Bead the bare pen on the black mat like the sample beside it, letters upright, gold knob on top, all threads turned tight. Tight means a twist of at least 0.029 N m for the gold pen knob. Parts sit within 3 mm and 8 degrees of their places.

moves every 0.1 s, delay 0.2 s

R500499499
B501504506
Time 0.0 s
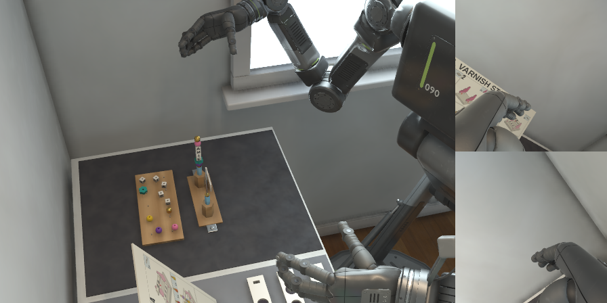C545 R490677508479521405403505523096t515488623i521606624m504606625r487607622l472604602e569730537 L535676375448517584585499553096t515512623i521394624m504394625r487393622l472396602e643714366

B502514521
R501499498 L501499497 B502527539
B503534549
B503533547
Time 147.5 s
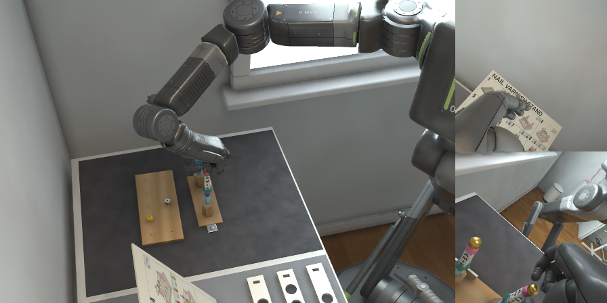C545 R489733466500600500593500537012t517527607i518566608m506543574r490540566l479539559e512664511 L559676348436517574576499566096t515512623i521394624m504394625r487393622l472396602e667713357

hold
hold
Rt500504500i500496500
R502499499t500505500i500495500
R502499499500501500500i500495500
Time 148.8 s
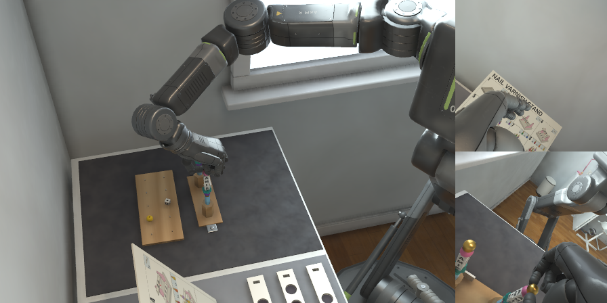C545 R489734466500600501598500517002t518533605i519557607m507543573r490540565l478539558e513665511 L559676348436517574576499566096t515512623i521394624m504394625r487393622l472396602e667713357

R500498501500554500500t501510496m500500497r500500497l501500498
R500498501500554500500m500500497r500500497l500500498
R500498500500554501500m500500497r500500497l500500498
R500498501500554501500
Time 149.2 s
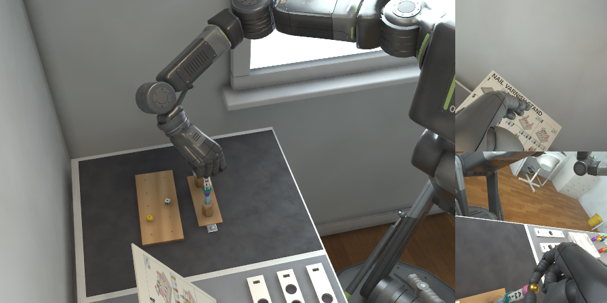C545 R488734466501600501584500445001t517534605i518557607m507543569r490540561l479540555e517664525 L559676349436517574576499566096t515512623i521394624m504394625r487393622l472396602e667714357

R500498501499554501500m500500497r500501497l500501498
R501498501499549501500
R501499501499545501500
R501499501500540500500m500501498r499501499l500501499
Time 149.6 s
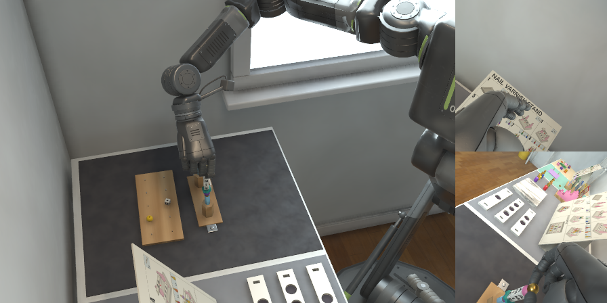C545 R488734466501600501523501403001t517534606i518557608m507544565r490540558l479541552e525660541 L559676349436517574576499566096t515512623i521394624m504394625r487393622l472396602e667714357

R501499501500535500500
R501499501500531500500
R502499501499529501500t502508496i502490495m500501499r500502499
R502498500499529501500t502504498i501494497l500500499
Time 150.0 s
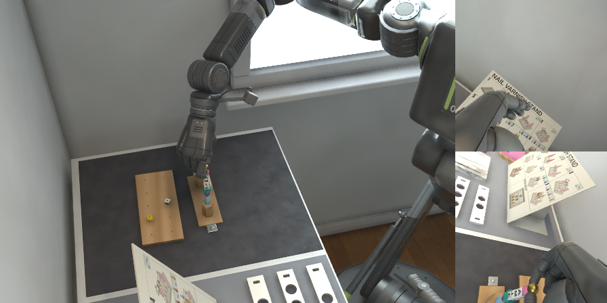C545 R488734467501600501469501405002t517534606i518557608m507544563r490541557l478542551e532657550 L559676349436517574575499566096t515512623i521394624m504394625r487393622l472396602e667714357

R501499501500530500500t502503499i501495498
R501499500500531500500i501495497
R501499500500532500500t501504498i501494497
R501499501500538500500t501505497i501493496
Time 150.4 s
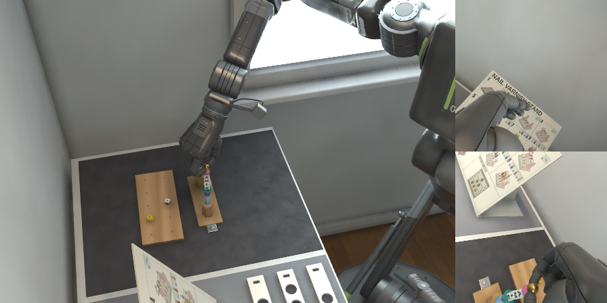C545 R488734467501600500433500425003t517534606i519558608m507545562r490543556l478542551e534655552 L559676349436517574576499566096t515512623i521394624m504394625r487393622l472396602e667714357

R500499502500544500500t501506497i501492496
R500498501500549501500e479510476
R501498501501552501500t502507497i502491495
R501498500501554501500
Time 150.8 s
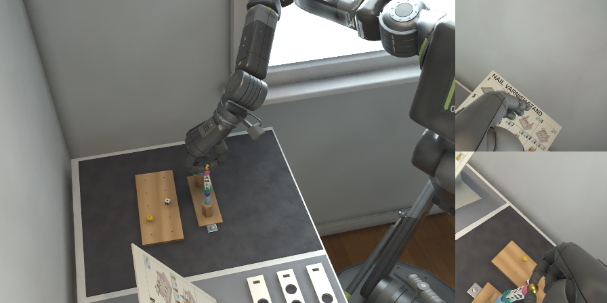C545 R488734467501600499404501473002t517534606i518557608m507545562r490543556l478542550e531658548 L559676349436517574575499566096t515512623i521394624m504394625r487393622l472396602e667714357

R502499501501555500500t501508496i502490495
R503498501500554500500t502510495i502490494e479512458
R503498500501555500500i502489494
R502498500501555500500
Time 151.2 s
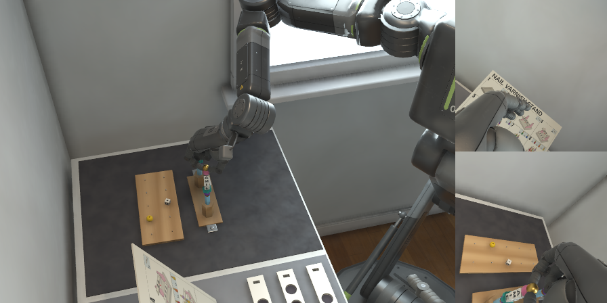C545 R489734467500600499412500547002t517534606i519557608m507545562r490543556l478542550e521663534 L559676348436517574575499566096t515512623i521394624m504394625r487393622l472396602e667713357

R502499500501553500500e490511467
R502498500500547500500
R501498500500538500500
R501498500500523500500
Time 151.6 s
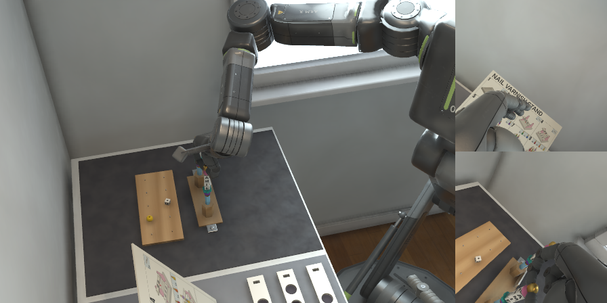C545 R489734467500600500469500595001t516534606i523556608m507545562r490543556l478542550e515668518 L559676348436517574575499566096t515512623i521394624m504394625r487393622l472396602e667713357

R501498501500509500500
hold
Rt505510495i498489493
Rt504509496i498490493
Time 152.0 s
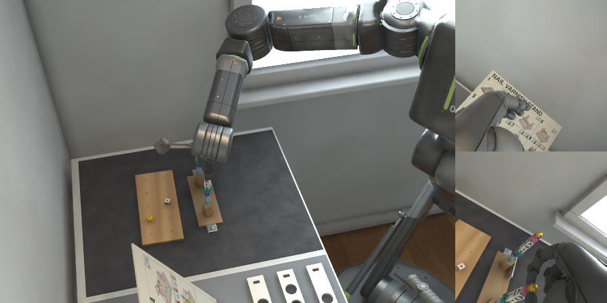C545 R489734467500600500497500600001t516535606i523556608m507545562r490543556l478542550e514670513 L559676348436517574575499566096t515512623i521394624m504394625r487393622l472396602e667713357

Rt501504499i499496498
R501499500t499500500i501500500
Rt500499500i501501500
Rt500498499i501501499
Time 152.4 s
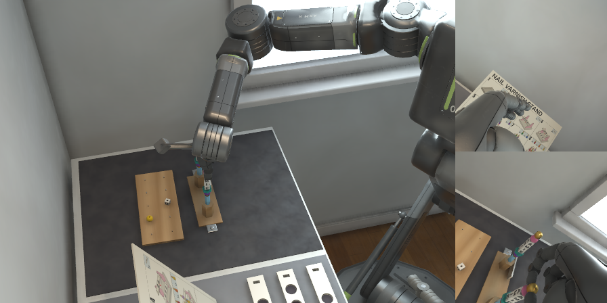C545 R489734467500600500496500600002t516534606i522557608m507545562r490543556l478542550e514670513 L559676348436517574575499566096t515512623i521394624m504394625r487393622l472396602e667713357

Rt500497500i501502499
Rt500495500i500506500m500499502r500499502l500499501
Rt501492502i497508500m500498507r500498504l500499503
Rt501496500i496506500m500498507r500499503l501498506
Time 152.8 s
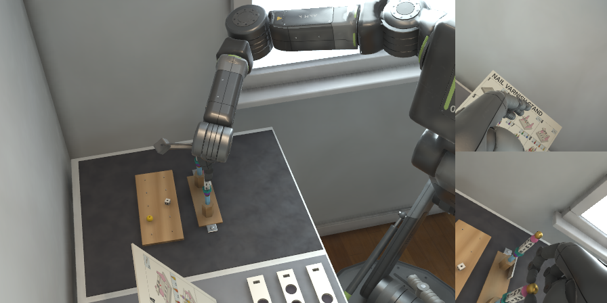C545 R489734467500600500496500600006t516531606i524559608m507545562r490543556l478542550e514670513 L559676348436517574575499566096t515512623i521394624m504394625r487393622l472396602e667713357

Rt502500500i496503500m500499507r500499506l501499504
Rt501502499m500500505
Ri498500500r500500504l500500502
Rm500501502r500500502
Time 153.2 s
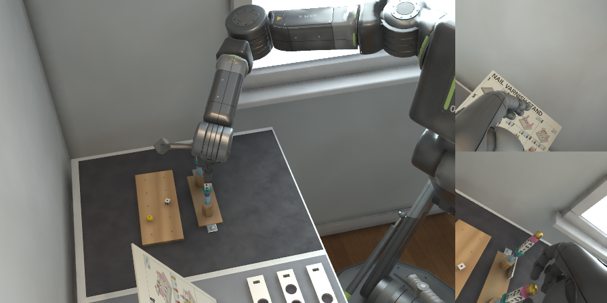C545 R489734467500600500496500600013t517527607i519566608m507543571r490541562l478540556e514670513 L559676348436517574576499566096t515512623i521394624m504394625r487393622l472396602e667713357

Rr500500502
Rl501500502
hold
R501498500r500499501
R501498500500499500500l500499501
R501498500500491500500
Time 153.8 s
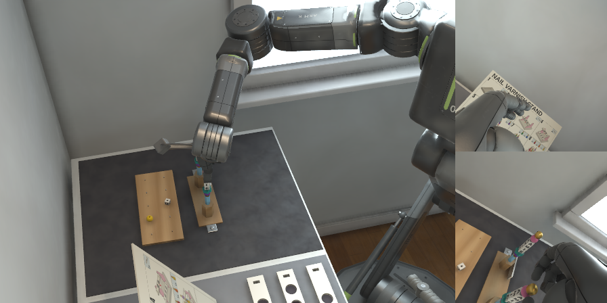C545 R489734467500600500496500600013t517527606i518566608m507544574r490541566l479540559e514670513 L559676348436517574575499566096t515512623i521394624m504394625r487393622l472396602e667713357

R501498500500480500500
R501498501500468501500
R500499502500460501500e504489521
R501499502500461500500
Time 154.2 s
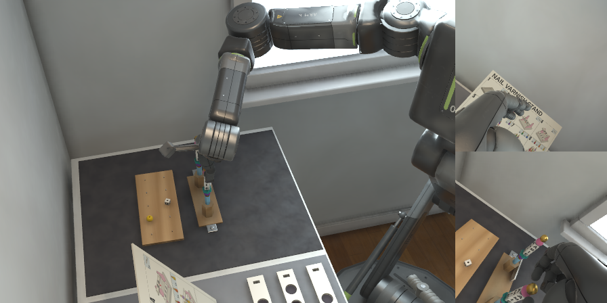C545 R489734467500600500477500597013t517527606i518566608m507544574r490540566l478539560e514670514 L559676348436517574576499566096t515512623i521394624m504394625r487393622l472396602e667713357

R501498501500468500500
R501498500500480500500
hold
hold
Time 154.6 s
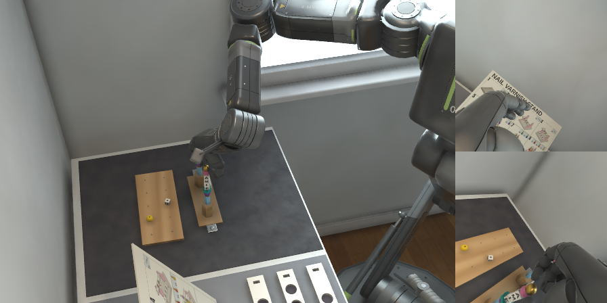C545 R489733467500600500433500574013t517527606i518566608m507544574r490540566l478539560e516666523 L559676349436517574576499566096t515512623i521394624m504394625r487393622l472396602e667714356

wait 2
R501499500t500502500i500498500
R501499500500501500500t500505500i500495500
Ri500495500
R501499500500502500500i500495500
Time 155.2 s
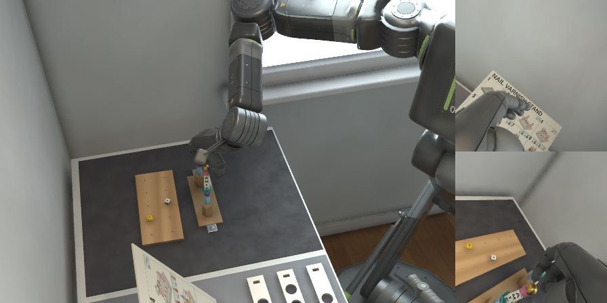C545 R489733467500600500431500572012t517528606i518566608m507544574r490540566l478539560e517666524 L559676348436517574575499566096t515512623i521394624m504394625r487393622l472396602e667714356

Rt500502500i501495500
Ri501495500
R501499500500501500500t500498500i500499500
R501499500500503500500t501503498i501496497m500500499r500501499l501501499
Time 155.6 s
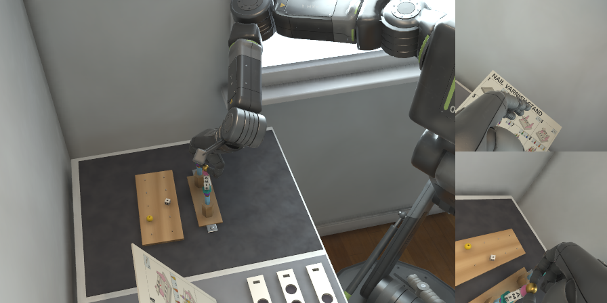C545 R489734467500600500432500573004t517532606i518560608m507544574r490540566l478539560e516666524 L559676348436517574575499566096t515512623i521394624m504394625r487393622l472396602e667714356

R502499500500510500500t501509495i501492494m500500497r500500497l501500497
R502499499500519501500t501513494i502489493l501500497
R502499499500531501500m500500497r500500497l501500497
R501499499500540500500t502512495i502488495m500500497r500500497l501500497e494507476
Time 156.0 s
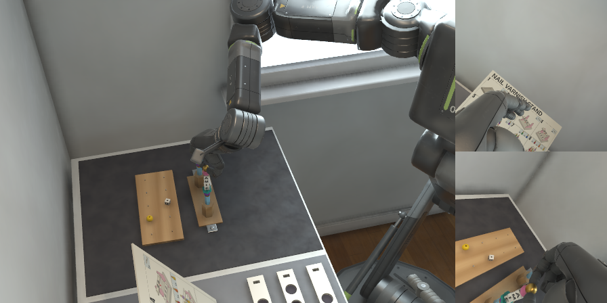C545 R489734467500600500437500578003t518533605i518557607m507544573r490540565l479539558e516666523 L559676349436517574575499566096t515512623i521394624m504394625r487393622l472396602e667714356

R501499499500538500500m500500497r500500497
R501499500500498500500t503508497i501492497m500500497r500500497l500500498
Rt504508496m500500497r500500497l500500498
Rm500500497l500501498
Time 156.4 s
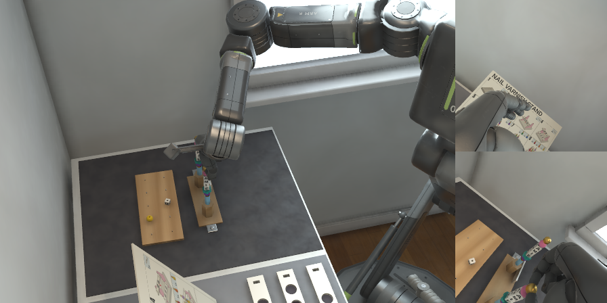C545 R489734467499600500481500598001t515534606i519556607m507544569r490540561l480539555e514669514 L559676348435517574575499566096t515512623i521394624m504394625r487393622l472396602e667713357

Rm500500497r500501498
hold
Rt503508496i502493496m500501498l500501499
Rt501503498i500497498m500501500
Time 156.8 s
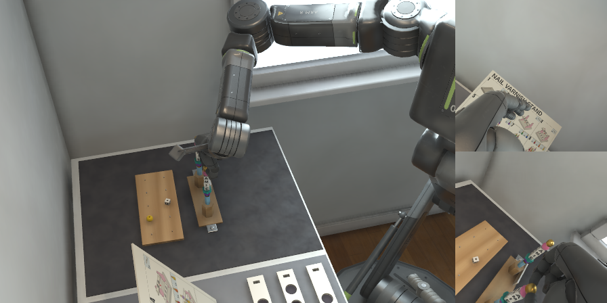C545 R489734467499600500467500594002t516534606i518557608m507544565r491540558l479540552e514668517 L559676349436517574575499566096t515512623i521394624m504394625r487393622l472396602e667713357

Rt500499500i500499500m500500501r500499501l500499500
Ri500501500l500499501
Rt500498500i500501500
Rt500497500i499502500
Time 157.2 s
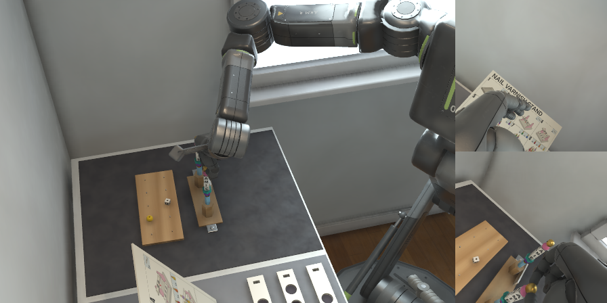C545 R489734467499600500466500594003t516534606i518558608m507545564r491540558l479540552e515668517 L559676348436517574575499566096t515512623i521394624m504394625r487393622l472396602e667713357

Rt500496500i499503500
Rt501493500i499507499m500499505r500500503l500500503
Rt501497500i499506500m500499507
Rt501500500
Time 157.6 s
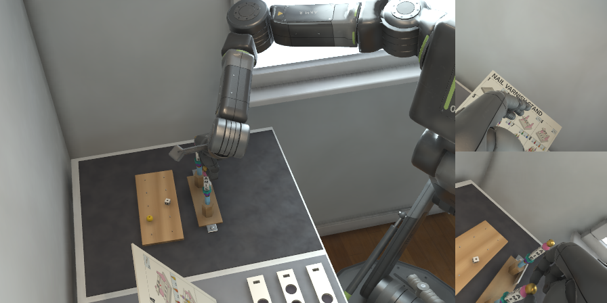C545 R489734467500600500466500594007t516530606i518560608m507544564r491539559l478540553e515668517 L559676348436517574576499566096t515512623i521394624m504394625r487393622l472396602e667713357

Rm499500505r500500502l500500502
hold
Rr500500502l500500502
Rr500500502
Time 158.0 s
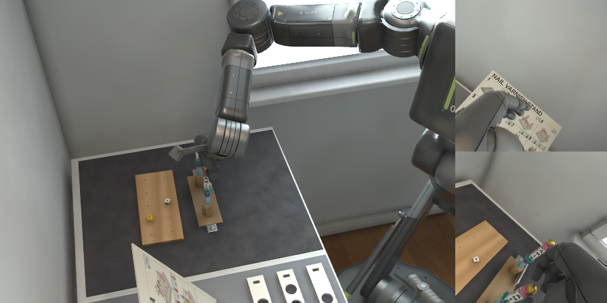C545 R489734467500600500467500594012t517527606i517566608m507543572r491539562l478540556e515668517 L559676348436517574576499566096t515512623i521394624m504394625r487393622l472396602e667713357

Rl500500502
Rt500499500i500501500r499501502l501499502
R501492500t499493500i499506499
R501483501500499500500t498489501i499511500
R503474501500494500500i499509500
R504469501500488500500
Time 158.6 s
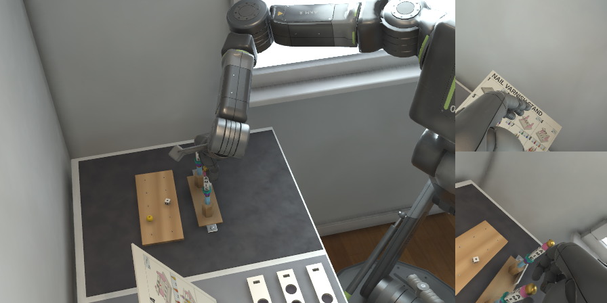C545 R489733467500600500466500594015t517526606i517568608m506543574r490540565l479539559e515668517 L559676348436517574575499566096t515512623i521394624m504394625r487393622l472396602e667713357

R507465501500483500500t501498500
R510463503500481501500e504480517
R513465503500482500500e504478515
R514469503500484500500e505481516
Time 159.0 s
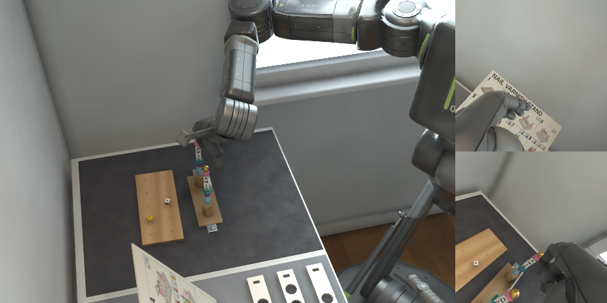C545 R490721467500600500453500588029t515517607i516577608m506543574r490540566l479539559e515664521 L559676348436517574576499566096t515512623i521394624m504394625r487393622l472396602e667713357

R512476502500487500500e505487513
R509483502500491500500e504491510
R506490501500495500500e502494505
hold
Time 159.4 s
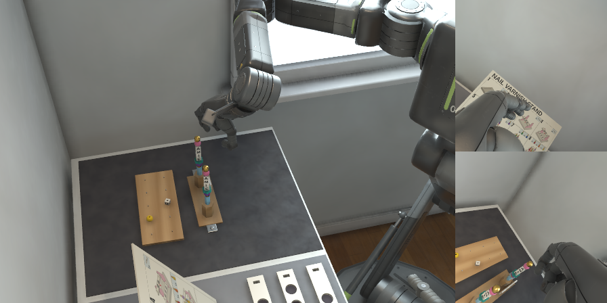C545 R495709468499600499433500575029t516516607i516577608m506543574r490540566l479539559e517656527 L559676349436517574576499566096t515512623i521394624m504394625r487393622l472396602e667713357

hold
hold
R494503501500505500500t500501500i500499500
R486507502500511500500t501507499i501493500
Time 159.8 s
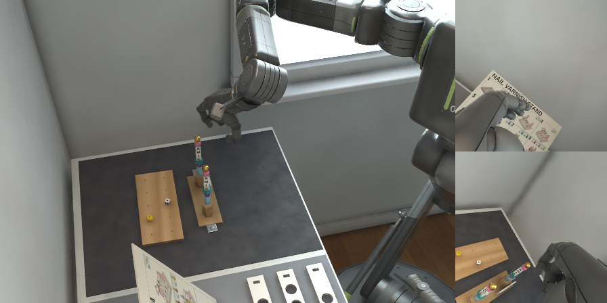C545 R497706469499600499430500572029t516516607i516577608m506543574r490540566l479539559e518655529 L559676349436517574576499566096t515512623i521394624m504394625r487393622l472396602e667714357

R480512502500516501500t501512499i501489500
R477513502500518501500t500504499i500497499
R476514503500520501500t499498500i500499500
R476514503500520502500t500501500i500497500
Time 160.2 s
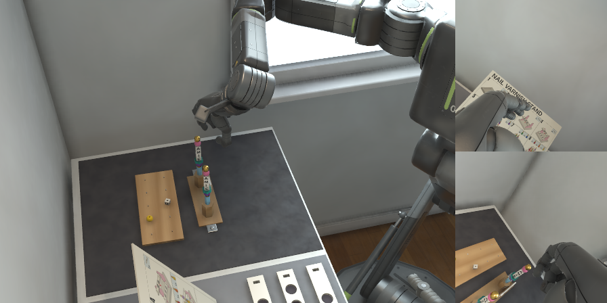C545 R492709469499600499440500580020t517522606i517571608m506543574r490540566l479539559e517656526 L559676349436517574575499566096t515512623i521394624m504394625r487393622l472396602e667713357

R477514503500519502500t500501500
R477513503500519502500t501504500
R477513503500519501500
R477514503500519501500t500505499i501494498m500500499r500500499l500501499
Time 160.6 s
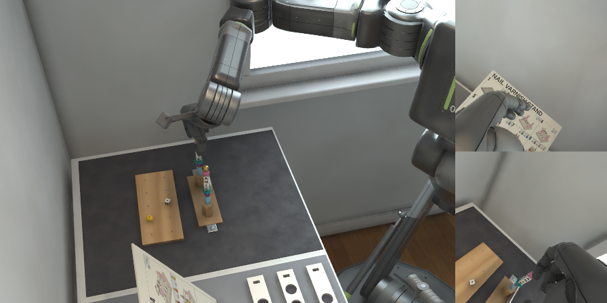C545 R481716471497600500465499594016t517524606i517567608m506543574r490540566l479539559e514658520 L559676348436517574575499566096t515512623i521394624m504394625r487393622l472396602e667713357

R478516502499519502500t500501500i500499500m500500501r500500501l500501500e495505480
R480518502499520502500i500498499m500500501r500500501
R483520502500520502500t500500501i499502501l500500501
R487523502500519502500t500501500i500501500
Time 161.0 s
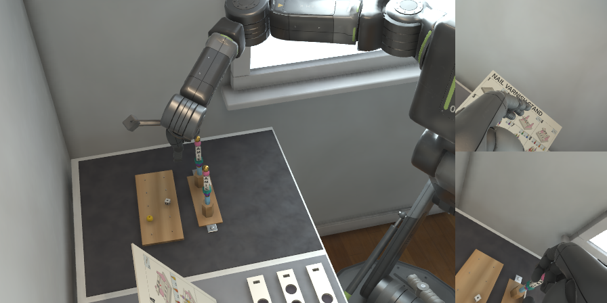C545 R471723472496600500492499600010t517528606i518564607m506543573r490540565l479539559e512661512 L559676348436517574575499566096t515512623i521394624m504394625r487393622l472396602e667713357

R491525501500518502500
R495527501500517501500
R498535500500512501500
R500543500500506501500
